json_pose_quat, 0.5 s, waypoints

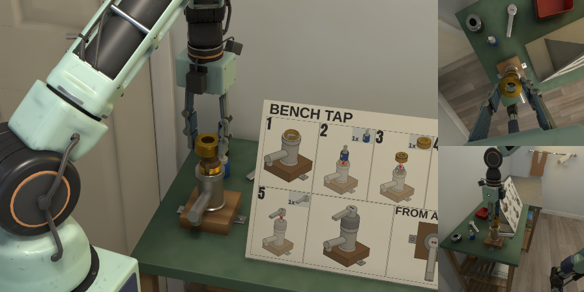R 548 5 183, 0 1 -100, -1 -100 -1, 51. Base. Camera -501 -497 918, 77 35 -54, 40 -91 -2
{"arm": {"position": [0.548, 0.005, 0.183], "rotation": [0.003, -1.000, 0.005, -0.002], "gripper": 0.051}, "base": [0.000, 0.000, 0.000]}

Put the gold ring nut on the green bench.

{"arm": {"position": [0.496, 0.025, 0.213], "rotation": [0.004, -0.969, 0.246, 0.004], "gripper": 0.041}}
